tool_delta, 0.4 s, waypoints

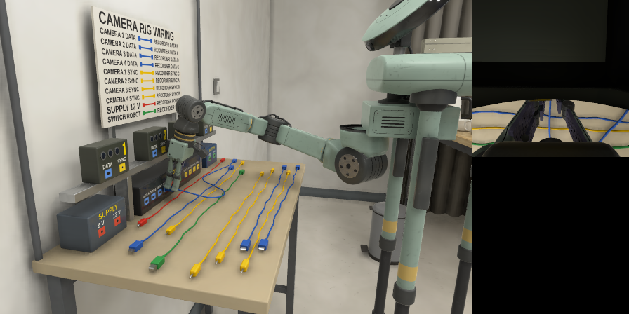R -196 326 1007, -25 97 6, 26 1 97, 17. Base. Camera 381, 0 23 97, 100 0 0

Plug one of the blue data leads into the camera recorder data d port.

R499500500500500500515
